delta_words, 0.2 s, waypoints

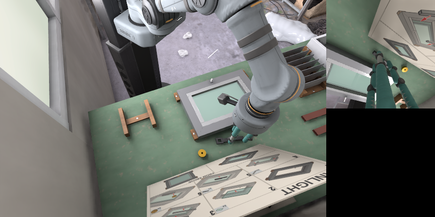R 202 611 233, 0 100 1, 8 1 -100, 41. Base. Camera 661, -7 86 50, 100 9 0

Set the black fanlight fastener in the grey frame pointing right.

R down 7 near 1 tipaway 0 B500500500
